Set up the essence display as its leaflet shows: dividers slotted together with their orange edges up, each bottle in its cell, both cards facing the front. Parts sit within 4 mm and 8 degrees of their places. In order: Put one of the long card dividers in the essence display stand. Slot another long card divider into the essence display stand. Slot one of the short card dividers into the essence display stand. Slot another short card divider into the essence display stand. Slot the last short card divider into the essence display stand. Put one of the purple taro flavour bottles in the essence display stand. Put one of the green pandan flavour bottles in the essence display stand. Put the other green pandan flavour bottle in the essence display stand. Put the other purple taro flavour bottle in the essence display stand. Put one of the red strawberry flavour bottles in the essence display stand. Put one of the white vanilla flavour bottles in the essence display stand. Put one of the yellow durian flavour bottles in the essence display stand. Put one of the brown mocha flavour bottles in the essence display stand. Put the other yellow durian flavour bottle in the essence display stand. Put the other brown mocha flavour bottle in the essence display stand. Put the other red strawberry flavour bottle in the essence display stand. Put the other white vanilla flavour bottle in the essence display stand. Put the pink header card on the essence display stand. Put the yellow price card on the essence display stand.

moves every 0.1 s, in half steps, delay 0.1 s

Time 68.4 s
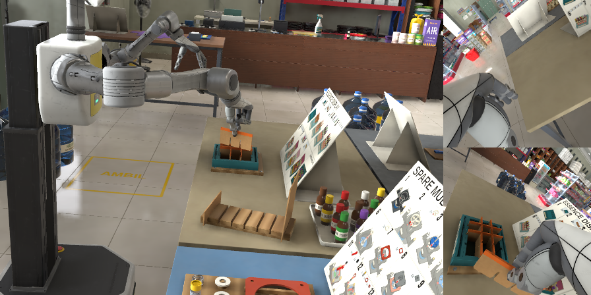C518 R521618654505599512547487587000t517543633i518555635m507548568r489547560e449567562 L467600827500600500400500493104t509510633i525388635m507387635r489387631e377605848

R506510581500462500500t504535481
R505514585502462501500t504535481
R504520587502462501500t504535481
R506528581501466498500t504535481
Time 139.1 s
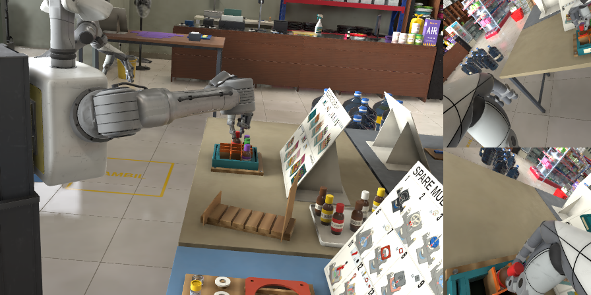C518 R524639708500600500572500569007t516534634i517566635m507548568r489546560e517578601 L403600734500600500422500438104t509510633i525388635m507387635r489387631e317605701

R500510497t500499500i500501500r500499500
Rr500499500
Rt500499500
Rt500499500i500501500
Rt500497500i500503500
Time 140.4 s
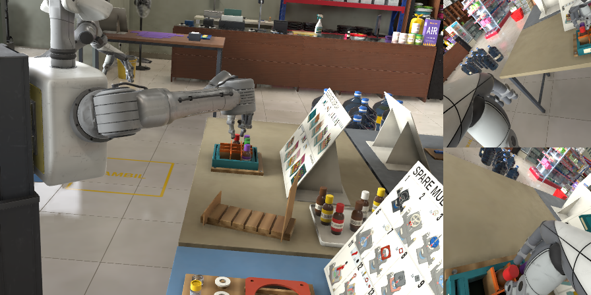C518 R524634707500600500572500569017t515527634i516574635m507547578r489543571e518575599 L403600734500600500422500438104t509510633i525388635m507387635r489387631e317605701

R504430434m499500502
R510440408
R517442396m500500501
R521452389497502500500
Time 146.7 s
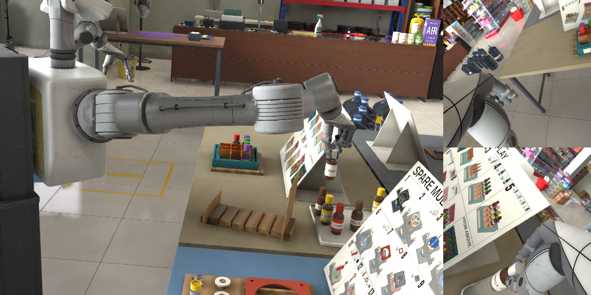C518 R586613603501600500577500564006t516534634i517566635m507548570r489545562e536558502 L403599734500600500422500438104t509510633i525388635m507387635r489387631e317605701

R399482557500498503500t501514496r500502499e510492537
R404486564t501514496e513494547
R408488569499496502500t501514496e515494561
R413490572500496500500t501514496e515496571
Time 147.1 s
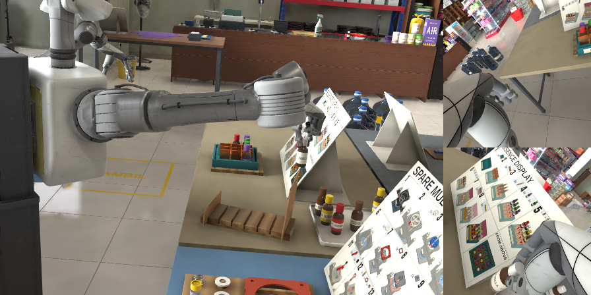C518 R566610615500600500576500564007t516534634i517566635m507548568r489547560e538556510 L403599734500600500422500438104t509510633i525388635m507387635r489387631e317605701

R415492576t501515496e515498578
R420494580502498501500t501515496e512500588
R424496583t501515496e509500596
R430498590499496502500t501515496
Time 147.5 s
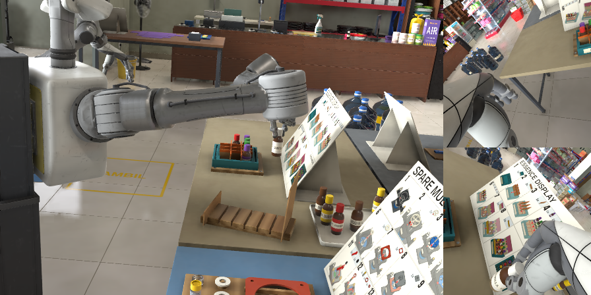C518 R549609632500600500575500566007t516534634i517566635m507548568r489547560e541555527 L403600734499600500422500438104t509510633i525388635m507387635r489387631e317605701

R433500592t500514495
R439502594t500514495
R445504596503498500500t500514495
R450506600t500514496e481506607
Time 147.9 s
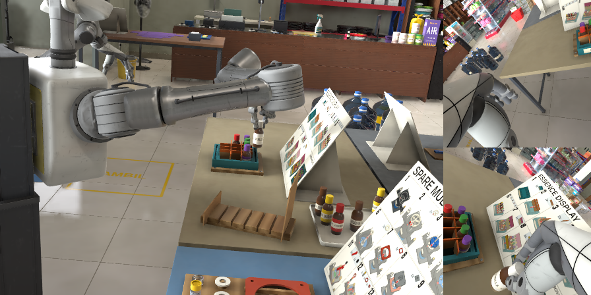C518 R537609652500600499574501567007t516534634i517566635m507548568r489547560e540557550 L403600734499600500422500438104t509510633i525388635m507387635r489387631e317605701

R454508600503498500500t500515496
R460510602501498498500t500515496
R466514604t500515496
R472520606503498500500t500515496
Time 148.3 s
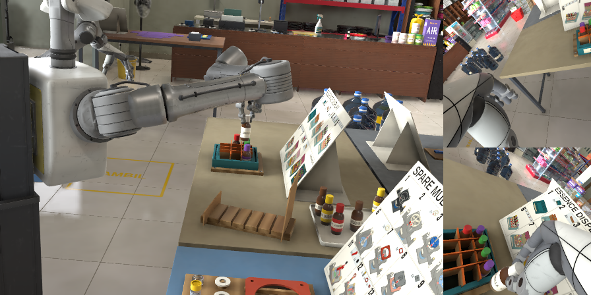C518 R528612673500600499573501568007t516534634i517566635m507548568r489547560e534559572 L403600734499600500422500438104t509510633i525388635m507387635r489387631e317605701

R477526602503498500500t500515496e453524599
R486532591503498500500t500515496e452526589
R492536576t500515495e458532571
R497540548t500515495e473534544
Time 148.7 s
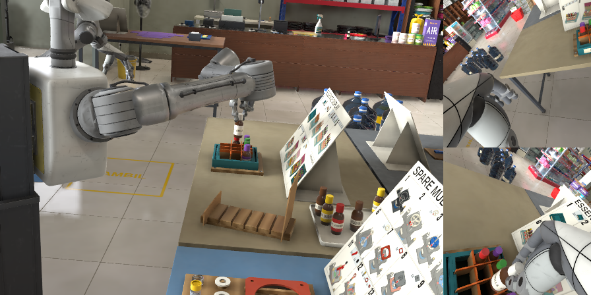C518 R524618694499600498572502569007t516534634i517566635m507548568r489547560e525564590 L403600734500600500422500438104t509510633i525388635m507387635r489387631e317605701

R501536523t500515495
R504520505t500514496
Rt500514496
R501498496t500514496
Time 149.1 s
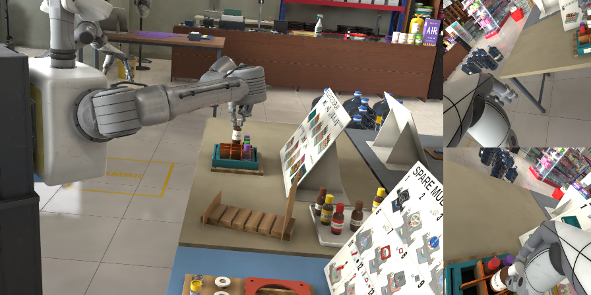C518 R524624699500600499572501569006t516534634i517566635m507548568r489547560e523567593 L403600734500600500422500438104t509510633i525388635m507387635r489387631e318605701

Rt500514496
R501500496t500514495
R501508496501498498500t500514495
R498516493502498497500t500514496
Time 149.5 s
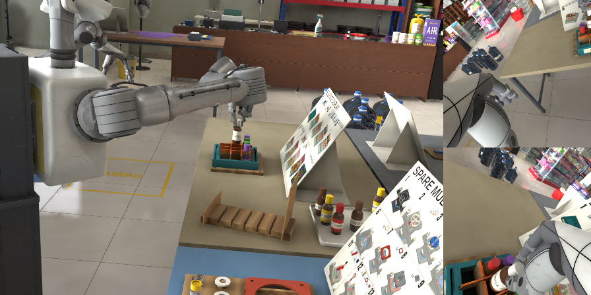C518 R524624699500600500572500569007t516534634i517566635m507548568r489547560e523568592 L403600734500600500422500438104t509510633i525388635m507387635r489387631e317605701

R498528493t500514496
R499536494t500514496
R500548497t500515496
R500554497t500515496
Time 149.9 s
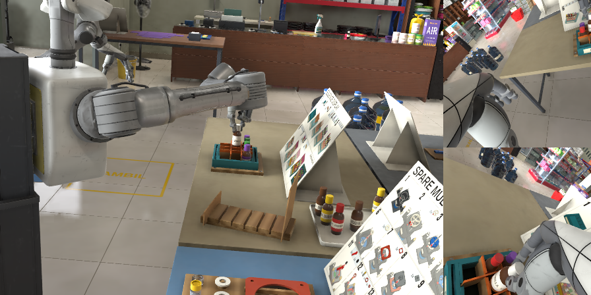C518 R524631698501600501572499570007t516534634i517566635m507548568r489547560e524573592 L403600734500600500422500438104t509510633i525388635m507387635r489387631e317605701

R500550497t500514496
R502536497t500511497i502489497e498518506
R501522498t500504499i501496499e497510508
R501508498t500499500i500501500
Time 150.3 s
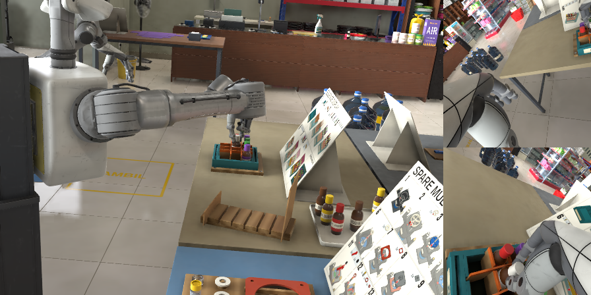C518 R524640699501600500572499570007t516534634i517566636m507548568r489547560e524577592 L403600734500600500422500438104t509510633i525388635m507387635r489387631e318605701

R500502497
Rt500499500i500501500
Rt500499500i500501500
Rt500497500i500503500
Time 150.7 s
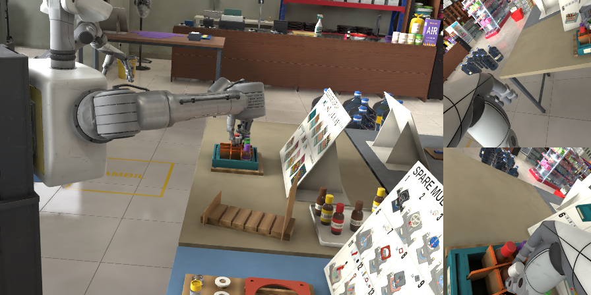C518 R524641699501600501572499570010t515532634i517568636m507548568r489547560e524577592 L403600734500600500422500438104t509510633i525388635m507387635r489387631e318605701

Rt499494500i499506500m500499503r500499503
Rt499496500m500497505r500499506
Rm500499508r500499506
R500492497m500500505r500499506
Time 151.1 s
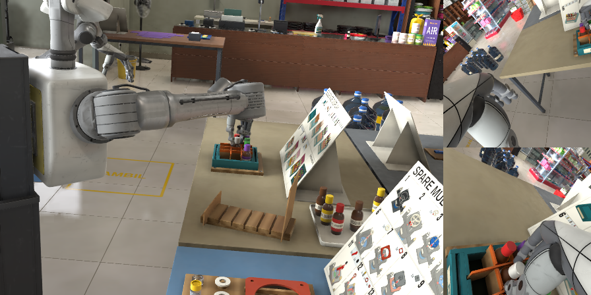C518 R524641699501600501572499570016t515527634i516574636m507546573r489545566e524577592 L403600734500600500422500438104t509510633i525388635m507387635r489387631e318605701

R500476497m500500503r500498505
R502460494m500500502r500498504
R506446485m500500502
R516440467m500500502
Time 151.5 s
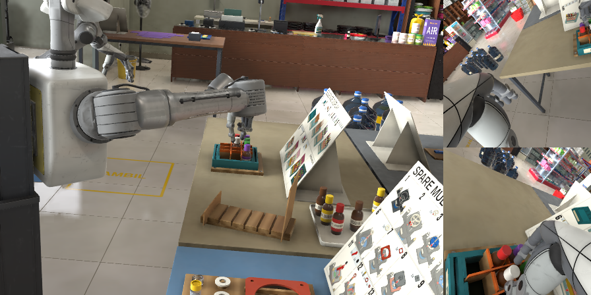C518 R524635698501600501572499570017t515527634i516574636m507546576r489543571e525574591 L403600734500600500422500438104t509510633i525388635m507387635r489387631e318605701

R530440442m500500502
R543448420500502500500m500500502e542464429
R551458406m500500502e545466414
R553466403499502502500m500501502e541474413
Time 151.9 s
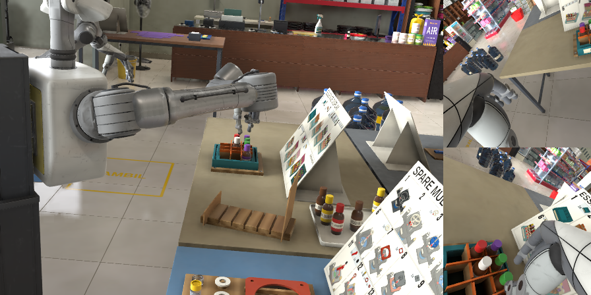C518 R532624684502600502572498569017t515527634i516574636m507546579r489543571e533566577 L403599734500600500422500438104t509510633i525388635m507387635r489387631e318605701

R553476400499502502500e537482408
R553480400e532484405
R554482398499502502500e527486406
R556484400e521490406
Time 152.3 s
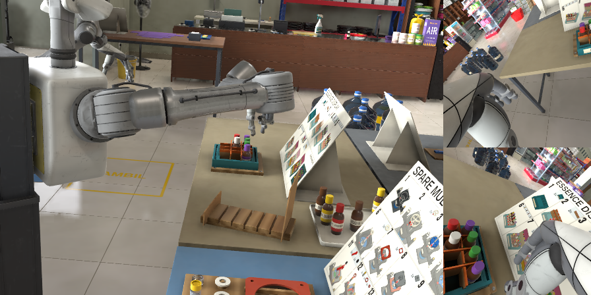C518 R543620664502600502573498568017t515527634i516574636m507547580r489543571e540563556 L403600734500600500422500438104t509510633i525388635m507387635r489387631e317605701

R556488400499504502500e516490403
R555492397e511492404
R555494397497502500500e505492405
R554496398497502500500e500492408
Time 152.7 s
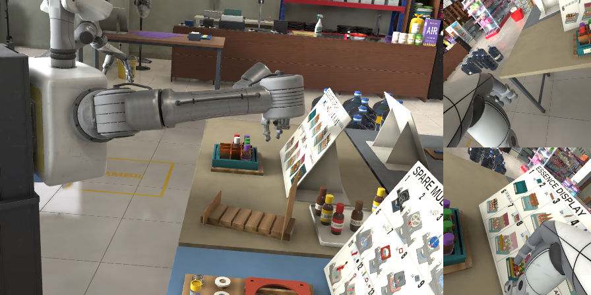C518 R554618644501600501574498567017t515527634i516574636m507547580r489543571e542561536 L403600734500600500422500438104t509510633i525388635m507387635r489387631e317605701

R554498398e496494408
R556498400499502502500e492496410
R554500398499504502500e486494413
R553504400e482494415
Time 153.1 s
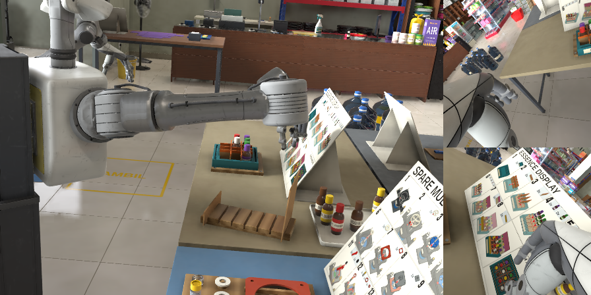C518 R565618623501600501576499565017t515527634i516574636m507547580r489543571e540559516 L403600734500600500422500438104t509510633i525388635m507387635r489387631e317605701

R553506400500502500500e479494420
R555508401500502500500
R555512401
R555516401499502502500
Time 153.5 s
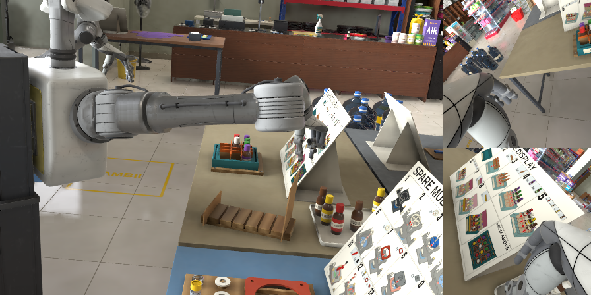C518 R576620603501600501576499565017t515527634i516574636m507547580r489543571e535559499 L403599734500600500422500438104t509510633i525388635m507387635r489387631e317605701

R552522402
R547528408500502500500
R543536420
R533540438500502500500
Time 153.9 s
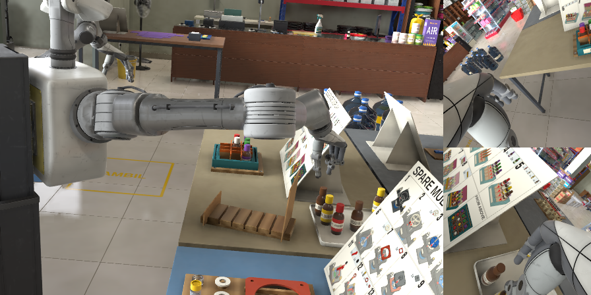C518 R586626585500600501577499564017t515527634i516574636m507547580r489543571e529559488 L403599734500600500422500438104t509510633i525388635m507387635r489387631e318605701

R520540463
R509534481
R502518494
hold
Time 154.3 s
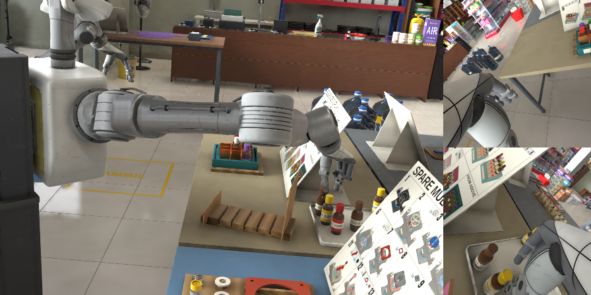C518 R589633579500600500577500563017t515527634i516574636m507547580r489543571e529561486 L403599734500600500422500438104t509510633i525388635m507387635r489387631e318605701

hold
R497516500e506502509
R497534500500502500500t500502500i500497500
R497542500t501505500i501493500
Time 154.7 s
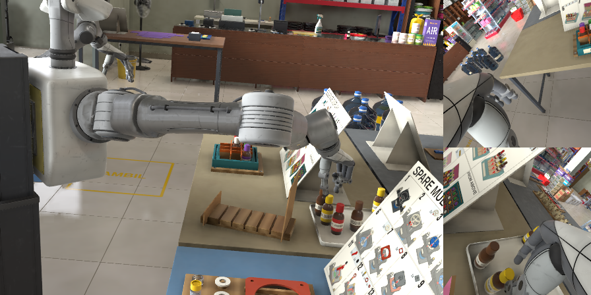C518 R588636580500600500578500563017t515528634i516574636m507547580r489543571e529562487 L403599734500600500422500438104t509510633i525388635m507387635r489387631e318605701

R498538499t501505500
R498522499t501505500i501493500
Rt500504500i500494500
Rt500501500i500498499
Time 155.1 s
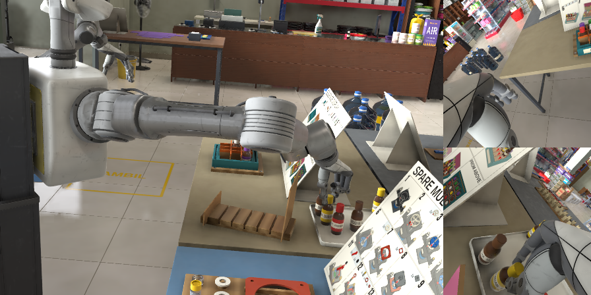C518 R588641580500600500578500563008t516532634i517567636m507547580r489543571e530564487 L403599734500600500422500438104t509510633i525388635m507387635r489387631e318605701

R497496498t500505499i500494498
R500480497t501511497i502489496m500500497r500500497
R500458497t501515495i502485495
R498430499t501515495m500500496r500500497
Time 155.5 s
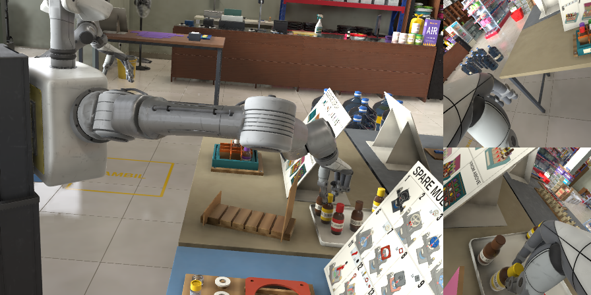C518 R588637580500600500578500563007t516533634i517565635m507547578r489543569e529563486 L403599734499600500422500438104t509510633i525388635m507387635r489387631e318605701

R497416500t501515495i502485495m500500497r500500497
R492414507t501514496m500500497r500500497
R487422518t501514496m500500497r500500497
R472432542498498499500t501514496m500500497r500501497
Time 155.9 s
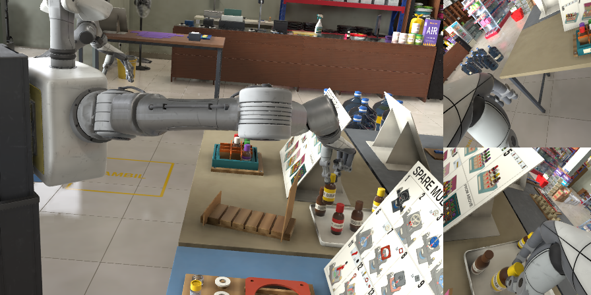C518 R587621581500600501578499563006t516534634i517565635m507547574r490543565e528557486 L403599734500600500422500438104t509510633i525388635m507387635r489387631e317605701

R458444568t501514496m500500497r500501497e518482540
R446456587500498500500t501514496m500500497r500501497
R442464594t501514496m500500497r500501498
R439474594500498500500t501514496m500500497
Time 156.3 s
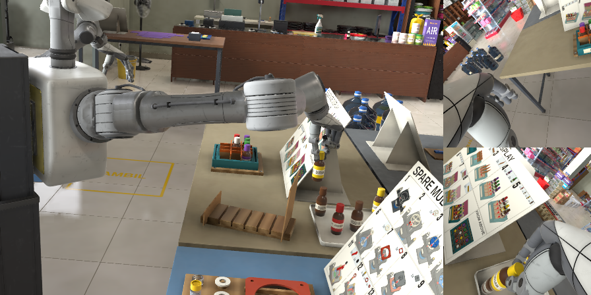C518 R578612598500600500577500564006t516534634i517565635m507548571r489545562e532555495 L403600734499600500422500438104t509510633i525388635m507387635r489387631e318605701

R438478598500496500500t501514496r500501499
R438482598t501514496m500501498r499501499e528496584
R438484598t501514496r499502499e524496592
R437488597500498500500t501514496e521496594
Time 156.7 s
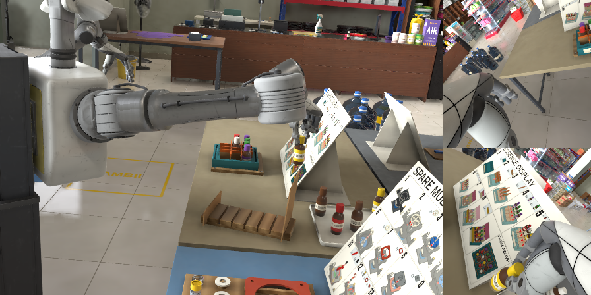C518 R566608618500600500576500565007t516534634i517565635m508548568r489546560e538554512 L403600734499600500422500438104t509510633i525388635m507387635r489387631e318605701

R439494597500496500500t500514496e517500596
R439494597t500514496e511500600
R439498597502496501500t500514496e506502604
R438498598t500514496
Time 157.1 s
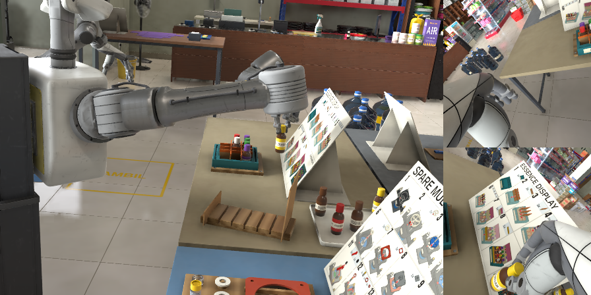C518 R553607639500600500575500566007t516534634i517565635m508549568r488547560e540554532 L403600734499600500422500438104t509510633i525388635m507387635r489387631e317605701

R438502596t500514496
R438504596501498498500t500514496
R438506596501496498500t500514496e484506607
R439510597t500514496e477506607
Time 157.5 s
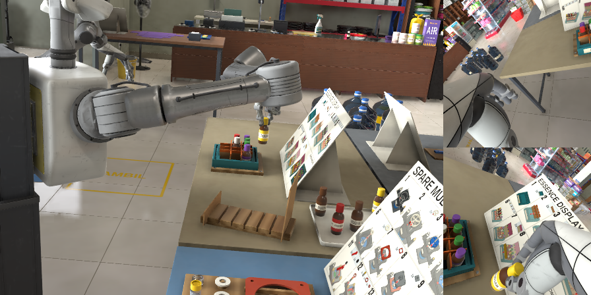C518 R541608659500600499573500568007t516534634i517565635m508549568r488547560e539555553 L403600734499600500422500438104t509510633i525388635m507387635r489387631e317605701

R439514597t500514496e471510608
R441522595503498500500t500514496e467518602
R443526592503498500500t500514496
R451536578t500514496
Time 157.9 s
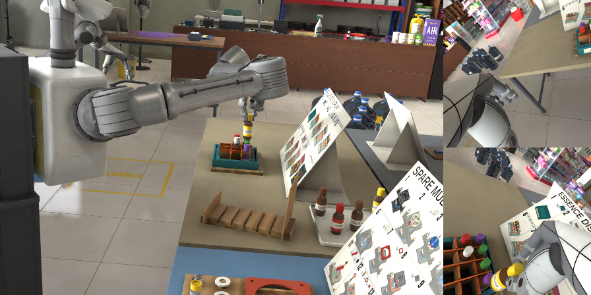C518 R529613680500600499573500569007t516534634i517565635m508549568r488547560e532558574 L403600734499600500422500438104t509510633i525388635m507387635r489387631e317605701

R460544562501498498500t500514496
R477548535t500514496
R491542513t500514496
R498526499t500514496
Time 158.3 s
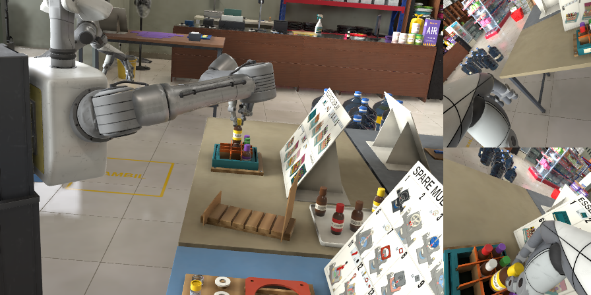C518 R523622689501600499572500569007t516534634i517565635m508549568r488547560e528564584 L403600734500600500422500438104t509510633i525388635m507387635r489387631e318605701

Rt500514496
Rt500514496
Rt500514496
Rt500514496
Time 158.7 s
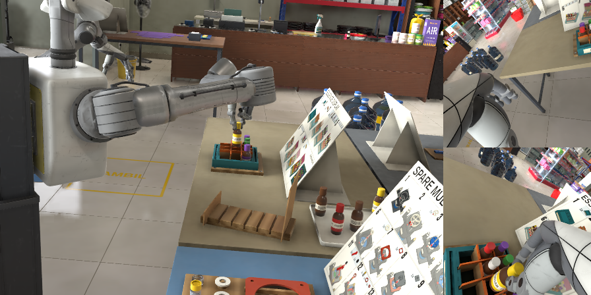C518 R523624689501600500572500569007t516534634i517565635m508549568r488547560e529565584 L403600734500600500422500438104t509510633i525388635m507387635r489387631e317605701

Rt500514496
R502498497t500514496
R504498495t500514496
Rt500514496
Rt500514496
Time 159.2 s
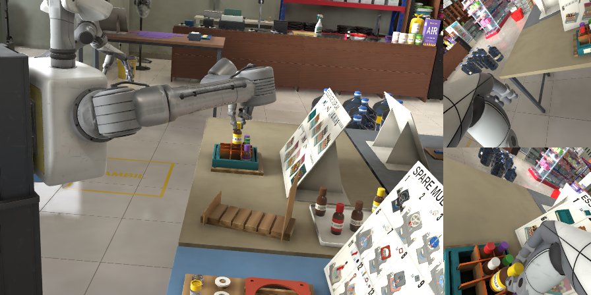C518 R524624689501600500572500569007t516534634i517565635m508549568r488547560e529565584 L403600734500600500422500438104t509510633i525388635m507387635r489387631e317605701

Rt500514496
Rt500514496
R498502496t499514496
R497512498502500501500t499514496
R497524498t499514496
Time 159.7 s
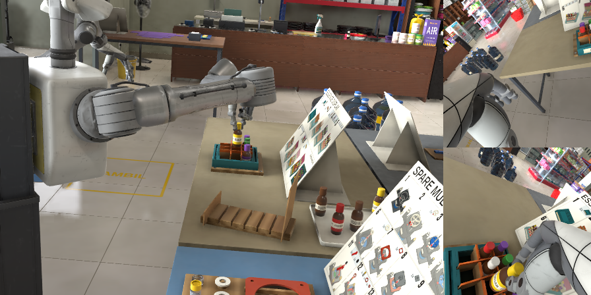C518 R524625689500600500572500569007t516534634i517565635m508549568r488547560e529566584 L403600734500600500422500438104t509510633i525388635m507387635r489387631e317605701

R500534497t499515496e499518504
R500542497t499515496
R498550496t499515496
R498550496t499515495
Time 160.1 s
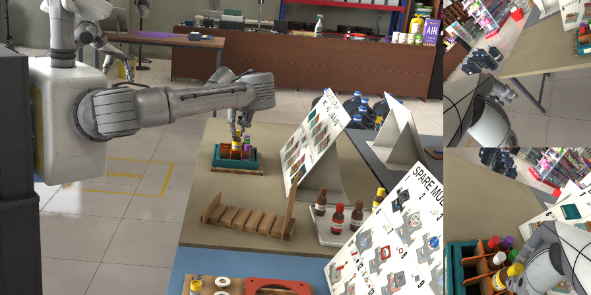C518 R523633689500600500572500569007t516534634i517565635m508549568r488547560e529571584 L403600734500600500422500438104t509510633i525388635m507387635r489387631e317605701

R500542497t499515495
R501528498t499507498i501493498
R501516498t500500501i500499500
Rt500499500i500501500
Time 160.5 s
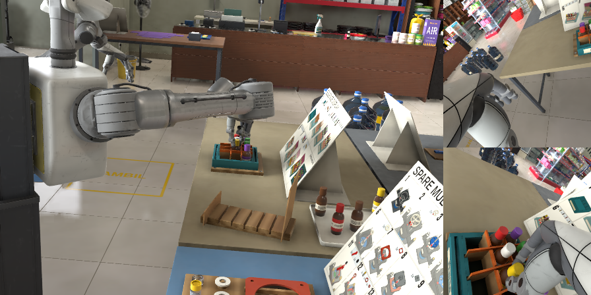C518 R524640689500600500572500569008t516532634i517566636m508549568r488547560e529575585 L403600734500600500422500438104t509510633i525388635m507387635r489387631e317605701

R500500497
Rt500500499i500501499
Rt500499500i500501500
Rt499495500i499505500m500500501
Rt499495500i499507500m500500502r500498505
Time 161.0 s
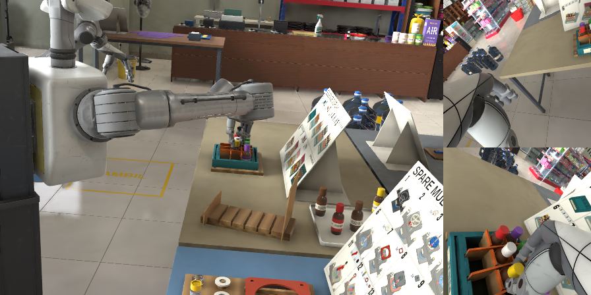C518 R524641689500600500572500569012t515530634i517569635m508549568r488547560e529576585 L403600734500600500422500438104t509510633i525388635m507387635r489387631e317605701

Rt500497500i500505500m499499507r500499505
Rm499499505r500499506
R500486497m499499508r501499506
R500468497
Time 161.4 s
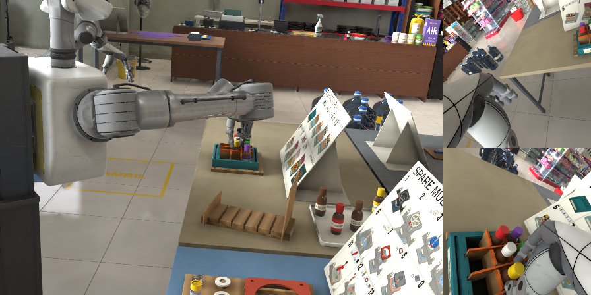C518 R524640689500600500572500569017t515527634i517574635m507547574r489545567e529575585 L403600734500600500422500438104t509510633i525388635m507387635r489387631e317605701

R501450486m500500506r501498504e503464492
R504442471m500500502r500499502
R510444443m500500502
R518448417499502502500
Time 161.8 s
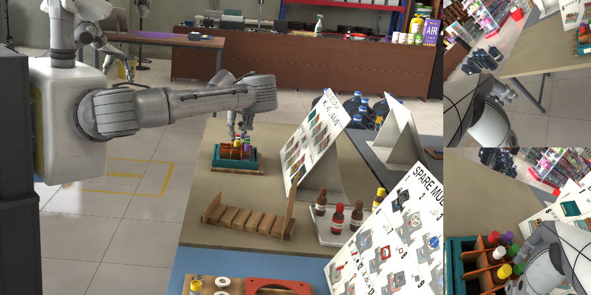C518 R524630684500600501572499569017t515527634i517574636m507547579r489544571e532568579 L403600734500600500422500438104t509510633i525388635m507387635r489387631e317605701

R527458398
R532466392499502502500e534472406
R537476391499502502500e529476402
R542478392e525480394
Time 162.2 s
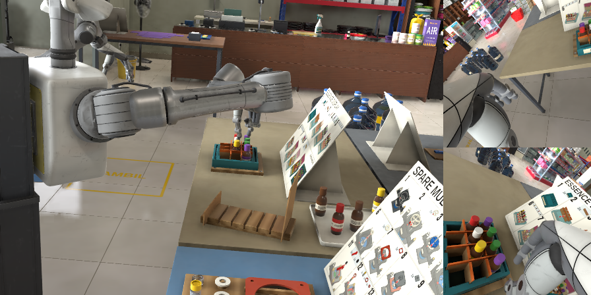C518 R530623663500600501573499568017t515527634i517574636m507547580r489544571e539562559 L403599734500600500422500438104t509510633i525388635m507387635r489387631e317605701

R547484391497502500500e519488395
R553488393497504500500e513488393
R558490396e507488396
R563494397499502502500e501490394
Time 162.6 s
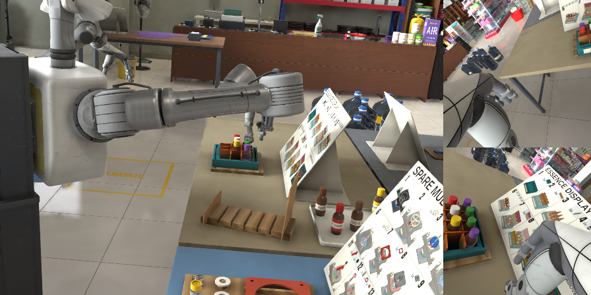C518 R540620642500600501574499567017t515527634i517574636m507547580r489544571e542560536 L403600734500600500422500438104t509510633i525388635m507387635r489387631e317605701

R566496399499502502500
R568498403499504502500
R573502407
R575504411
